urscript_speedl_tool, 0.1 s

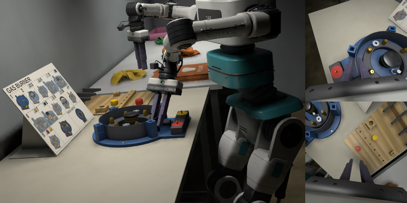R -103 410 2025, 0 100 0, -49 0 87, 27. L -61 539 1588, -34 83 -43, -83 -6 55, 21. Base. Camera 587, -4 28 96, 99 14 0

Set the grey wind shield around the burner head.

speedl(in_tool([0.000, 0.000, 0.000, 0.00, 0.00, 0.00]), a=5) # right
rq_move(201) # right
speedl(in_tool([0.000, 0.000, 0.000, 0.00, 0.00, 0.00]), a=5) # left
rq_move(214) # left
set_base([0.000, 0.000, 0.00])
